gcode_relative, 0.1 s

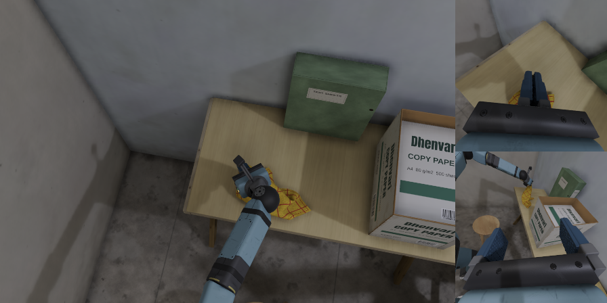R 385 -52 408, 33 91 -26, 89 -21 40, 94. L 658 688 135, 64 50 -57, 62 -78 1, 3. Camera 205 585 1459, 35 11 -93, 20 -98 -4

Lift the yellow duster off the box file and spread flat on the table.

T2 G91 G1 X1.6 Y10.3 Z-12.3 A0.0 B0.0 C0.0 S0.0
